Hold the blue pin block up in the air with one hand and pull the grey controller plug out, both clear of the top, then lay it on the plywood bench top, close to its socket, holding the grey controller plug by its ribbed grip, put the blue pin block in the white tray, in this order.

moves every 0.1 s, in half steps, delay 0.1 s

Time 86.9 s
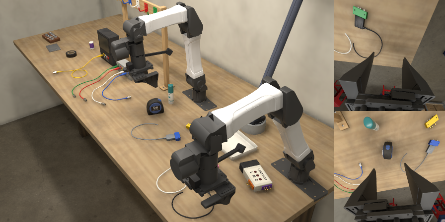C534 R477684570501600500551500414075 L532696427501600501551501414075

hold
R508506486499502502500
R520516463499508504500
R537528440500512507500
R547536420498516509500
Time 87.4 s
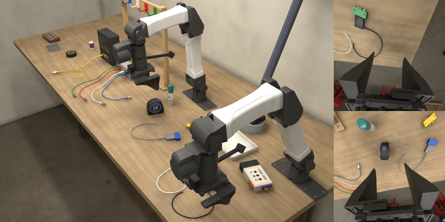C534 R479686565499600500548500412075 L532696427501600501551501414075

R553542412498518513500
R555546409496522515500
R557548413495522516500
R558550416494522518500
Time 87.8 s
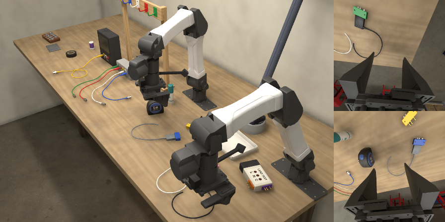C534 R490695547491600498536502407075 L532696427501600501551501414075

R556554422494522518500
R555558426494522515500
R546558442496518512500
R534554458496516512500
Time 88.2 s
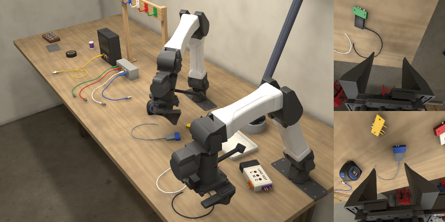C534 R501705531480598496521500402075 L532696427501600501551501414075

R518538476498512509500
R508520489
hold
hold
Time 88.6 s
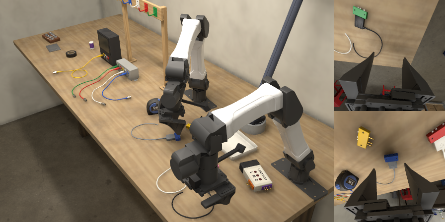C534 R505711527475597496515499401075 L532696427501600501551501414075

R498506499500500503495
R501522496499500502500
R502540491494500501492
R500546493493502500500
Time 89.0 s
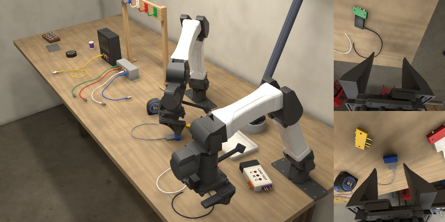C534 R505713526474597495515499401065 L532696427501600501551501414075

R500542493492502501495
R502534494
R500526497
R500516500
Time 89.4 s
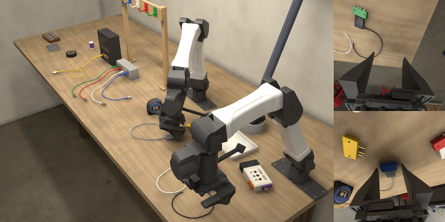C534 R504720525473596491514494401060 L532696427501600501551501414075

hold
R503508500501500498460
R503508500501500498460
R500508503501500498461
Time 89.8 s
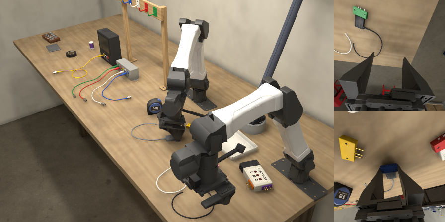C534 R505721524474596490514494401039 L532696427501600501551501414075

hold
R502506504 L499500502502500501500
R500492503 L492494514508496509500
R503474500498500499500 L485490531518494519500
R504458491486500495500 L477486548525492526500
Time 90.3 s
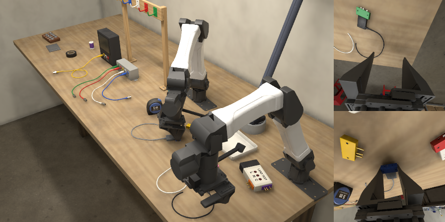C534 R505720525474596491514494401039 L531696429497600505552506415075

R502448481470500493500 L474484558527492528500
R501450476462498491500 L469482565528492529500
R502456477460498490500 L465484567528492529496
R504464475460496490500 L459486575530492530500
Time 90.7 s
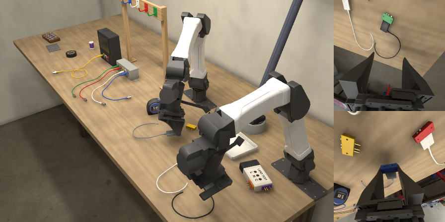C534 R505711522479594473514475404039 L526693441478595523553532422074

R502466474457496491500 L457488581530492530500
R500466473457496491500 L460488580530494527500
R499466472456496492500 L460490580531494528500
R500468473456496492500 L457490581531494528500
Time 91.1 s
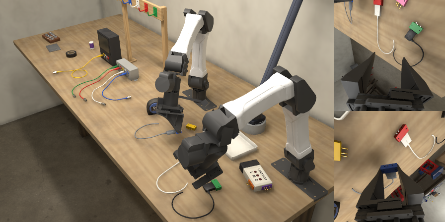C534 R505705517486584448513449415039 L518691456460582540548557433071

R500470477459496492500 L459490579531496528497
R498470479459498492500 L459490579532498527500
R498468479456498492500 L464492575534498525497
R500468480456496492500 L465492574534500525500
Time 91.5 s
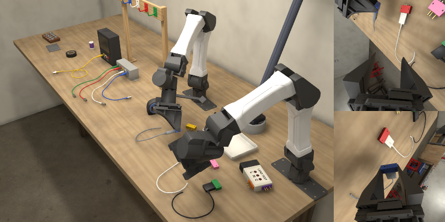C534 R505700513491567426511427432039 L509690472445562555538578450066

R499468482456496492500 L466490572534502525500
R498466483457496491500 L471486568534504525500
R498466486457494491500 L478484563535506523500
R498466489457494491500 L484484558534510521500
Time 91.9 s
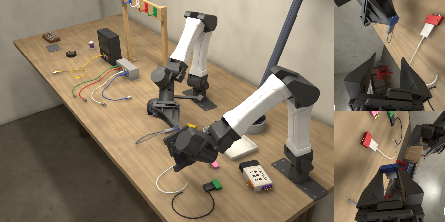C534 R504694509496543410507410456039 L502688485436538567522593470066

R500466493459494492500 L488486556533512519497
R502464497459492492500 L495486551531514518500
R503462500462492491500 L500488547528516516500
R502466504466490492500 L505490544522516514500
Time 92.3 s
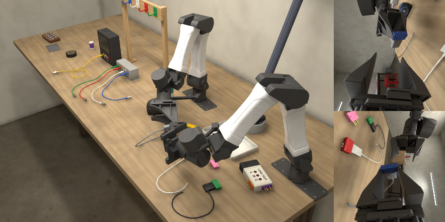C534 R504688508502517401503401483039 L499684495438512577507599490063

R502472507470492493500 L506492539517516510500
R502482507482494497500 L506496525511510506500
hold
hold
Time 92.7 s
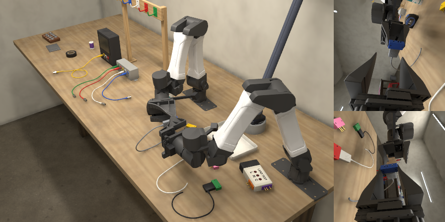C534 R504683509506501400500400499039 L500683501443500582500600500063

hold
L493514510506504499494
L480522517508504499489
L475522524510504500500
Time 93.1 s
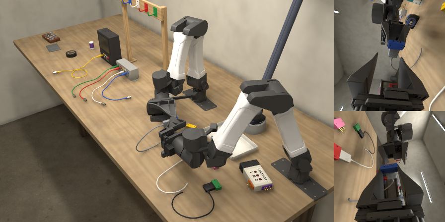C534 R504683509506501400500400499039 L498684502444498583500600502052

L478512526509502502496
L481504526506502502500
L486502519
L492500511
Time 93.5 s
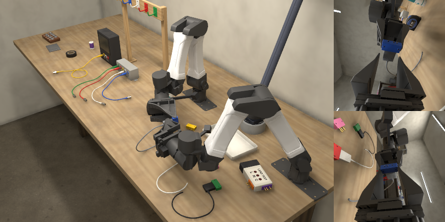C534 R504683509506501400500400499039 L494686507445495584500600507048

hold
hold
L497504500500500500460
L497502500500500500460
